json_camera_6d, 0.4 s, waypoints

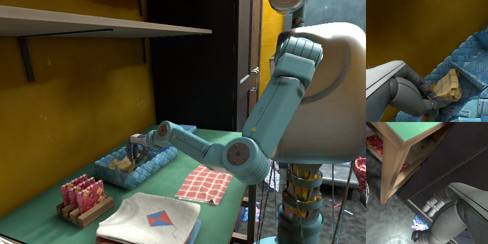R 495 98 1382, 36 92 15, -85 26 46, 42, tips 15 18 124, 21 75 126, 4 75 125. L -179 135 932, -33 81 48, 79 52 -32, 0, tips 14 -34 125, 21 -49 125, 4 -49 125. Base. Camera 1258, -5 -95 -30
{"right": {"position": [0.495, 0.098, 1.382], "rotation": [-0.381, 0.293, -0.877, -0.852, 0.258, 0.456], "gripper": 0.042, "thumb": [0.015, 0.018, 0.124], "index": [0.021, 0.075, 0.126], "middle": [0.004, 0.075, 0.125]}, "left": {"position": [-0.179, 0.135, 0.932], "rotation": [0.511, -0.276, 0.814, 0.793, 0.518, -0.322], "gripper": 0.000, "thumb": [0.014, -0.034, 0.125], "index": [0.021, -0.049, 0.125], "middle": [0.004, -0.049, 0.125]}, "base": [0.000, 0.000, 0.000]}

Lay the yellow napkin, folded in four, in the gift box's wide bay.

{"right": {"position": [0.496, 0.098, 1.382], "rotation": [-0.381, 0.293, -0.877, -0.852, 0.258, 0.456], "gripper": 0.042, "thumb": [0.015, 0.018, 0.125], "index": [0.021, 0.075, 0.126], "middle": [0.004, 0.075, 0.125]}, "left": {"position": [-0.173, 0.143, 0.930], "rotation": [0.511, -0.276, 0.814, 0.782, 0.543, -0.307], "gripper": 0.000, "thumb": [0.016, -0.046, 0.121], "index": [0.020, -0.042, 0.122], "middle": [0.004, -0.046, 0.124]}, "base": [0.000, 0.000, 0.000]}
